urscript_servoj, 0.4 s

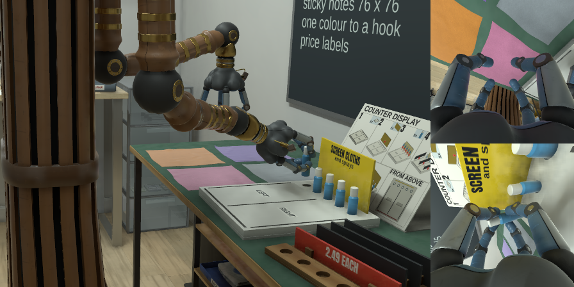R joints -48 -4 5 81 -63 -37 -59, 637 60 117, 89 9 -44, -38 67 -63, 27, tips 0 -20 177, 23 -1 177, -2 27 177, -23 0 177. L joints 9 -6 4 115 0 -108 152, 470 332 178, 0 0 -100, 97 -26 0, 60, tips 0 40 179, 40 0 179, 0 -40 179, -40 0 179. Torso joints 643. Base. Camera -239 -1459 548, 35 91 -23, 94 -35 4
servoj([-0.8336, -0.0624, 0.0921, 1.4153, -1.0990, -0.6404, -1.0318]) # right
rq_move(220) # right
set_thumb([0.000, -0.020, 0.177]) # right
set_index([0.023, -0.001, 0.177]) # right
set_middle([-0.002, 0.027, 0.177]) # right
set_ring([-0.023, 0.000, 0.177]) # right
servoj([0.1519, -0.1107, 0.0686, 2.0013, 0.0070, -1.8861, 2.6608]) # left
rq_move(177) # left
set_thumb([0.000, 0.040, 0.179]) # left
set_index([0.040, 0.000, 0.179]) # left
set_middle([0.000, -0.040, 0.179]) # left
set_ring([-0.040, 0.000, 0.179]) # left
set_torso([0.643])
set_base([0.000, 0.000, 0.0000])

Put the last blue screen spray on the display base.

servoj([-0.8251, -0.0230, 0.0957, 1.3218, -1.1607, -0.6059, -0.9610]) # right
rq_move(240) # right
set_thumb([-0.003, -0.009, 0.171]) # right
set_index([0.005, 0.011, 0.166]) # right
set_middle([0.011, 0.007, 0.166]) # right
set_ring([-0.008, -0.010, 0.169]) # right
rq_move(176) # left
